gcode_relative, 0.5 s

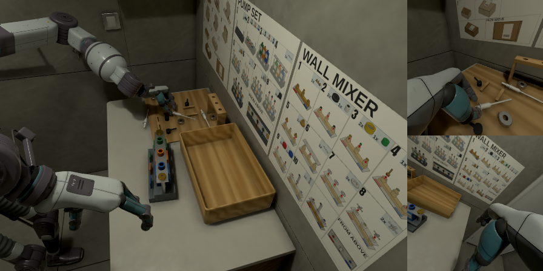R 613 -354 1210, 1 0 -100, 100 0 1, 119, tips 21 -14 152, 30 130 154, 6 130 154. L 739 392 923, 45 -20 -87, -42 -91 -1, 7, tips 21 -38 153, 24 -78 155, 9 -55 93. Camera 765 -637 1711, 10 72 -69, 99 -11 2

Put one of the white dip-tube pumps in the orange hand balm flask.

T2 G91 G1 X0.5 Y0.2 Z-13.5 A0.0 B0.0 C0.0 S7.7
